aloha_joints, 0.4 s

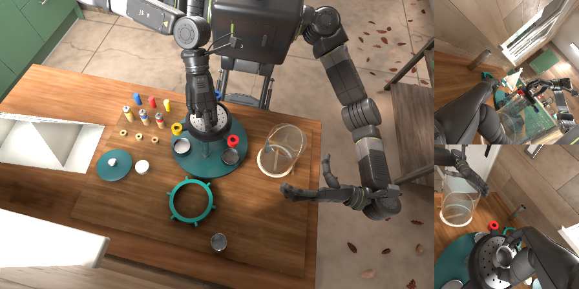R joints 140 39 -106 119 90 -63 60, 463 -72 192, -1 0 -100, 92 39 -1, 41, tips 15 17 124, 24 72 126, 6 72 125, -10 42 56, -22 42 51. L joints 69 37 -38 49 141 -99 5, 542 222 141, -70 -72 0, -72 70 0, 96, tips 15 35 107, 21 -129 108, 4 -129 109, -13 -130 106, -31 -124 84. Torso joints 171. Base. Camera 828 25 755, -44 -8 -89, -21 98 1
[1.200, 0.648, -0.655, 0.863, 2.468, -1.721, 0.091, 1.00, 0.015, 0.035, 0.107, 0.021, -0.129, 0.108, 0.004, -0.129, 0.109, -0.013, -0.130, 0.106, -0.031, -0.124, 0.084, 2.446, 0.673, -1.856, 2.069, 1.574, -1.107, 1.049, 0.43, 0.015, 0.017, 0.124, 0.024, 0.072, 0.126, 0.006, 0.072, 0.125, -0.010, 0.042, 0.056, -0.022, 0.042, 0.051, 0.171, 0.000, 0.000, 0.000]

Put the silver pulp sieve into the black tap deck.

[1.200, 0.648, -0.655, 0.862, 2.468, -1.721, 0.091, 1.00, 0.015, 0.035, 0.107, 0.021, -0.128, 0.109, 0.004, -0.128, 0.110, -0.013, -0.130, 0.106, -0.031, -0.124, 0.085, 2.431, 0.673, -1.865, 2.083, 1.545, -1.096, 1.069, 0.27, 0.015, 0.032, 0.121, 0.023, 0.065, 0.124, 0.006, 0.064, 0.123, -0.011, 0.042, 0.056, -0.021, 0.041, 0.051, 0.171, 0.000, 0.000, 0.000]
